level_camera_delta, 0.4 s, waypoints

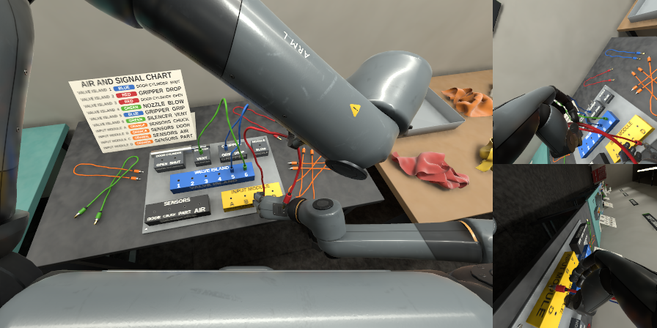R 75 596 232, 1 80 60, -100 4 -4, 24, tips 17 26 124, 25 67 125, 6 67 125, -14 68 121. L 91 330 282, -34 94 -4, 12 0 -99, 0, tips 17 -36 108, 24 -52 109, 6 -45 64, -14 -43 56. Base. Head 0 57. Camera 715, 0 84 54, 100 0 0

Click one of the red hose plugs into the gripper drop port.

R483522507487499489499t500500500i500499500r500501500 L500500500499500500501t501493497i499507495m500500500r500500500 B500500500
